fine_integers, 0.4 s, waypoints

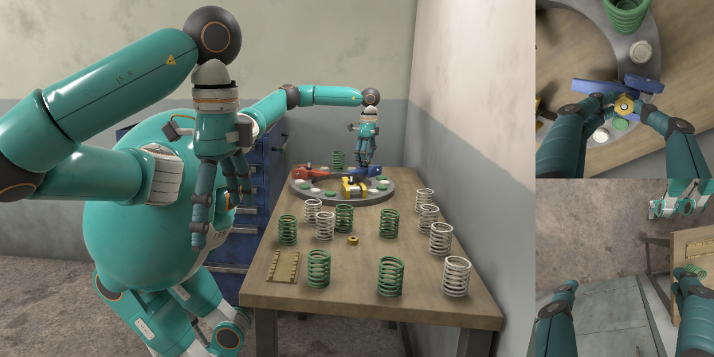R 328 -418 1069, 0 0 -100, 0 100 0, 126, tips 0 -75 146, 12 74 147, -12 74 147. L 461 591 886, -1 1 -100, 44 90 0, 18, tips 0 18 145, 12 -17 146, -12 -17 146. Base. Camera 544 -878 1287, -29 90 -31, 95 30 -2
32780,-41836,106921,22,-31398,-61,12610,0,-7491,14558,1151,7364,14674,-1151,7364,14674,46120,59086,88609,-7122,-30493,-60,1802,0,1817,14461,1152,-1734,14600,-1152,-1655,14620,0,0,0

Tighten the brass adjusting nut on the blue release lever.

32767,-41839,106925,23,-31399,-61,12610,0,-7487,14560,1151,7360,14675,-1152,7360,14675,46103,59030,88595,-20532,-23630,16,302,0,-292,13559,1152,-35,14000,-1152,123,13923,-23,5,2
